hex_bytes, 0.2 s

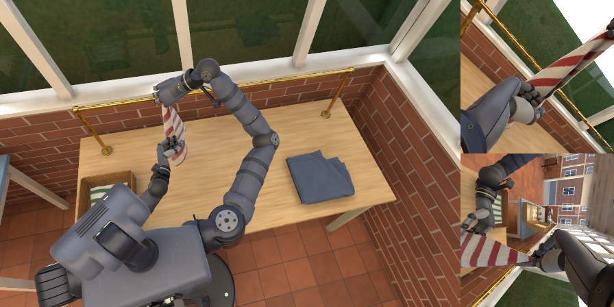R -212 707 617, -51 71 49, -70 0 -72, 0, tips 12 40 125, 21 47 125, 4 50 126, -12 47 122, -27 49 110. L -187 924 587, 68 6 73, 73 0 -69, 8, tips 15 -33 124, 21 -58 125, 4 -55 125, -12 -53 122, -28 -58 109. Base. Camera 1273, 3 87 50, 100 -3 0

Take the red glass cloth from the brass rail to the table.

800800800800800800FE6800800800800800800800800800800800800800800800800800800800800800FEE8017E580080082480180082D8017FF8287FB7FD821800800800800
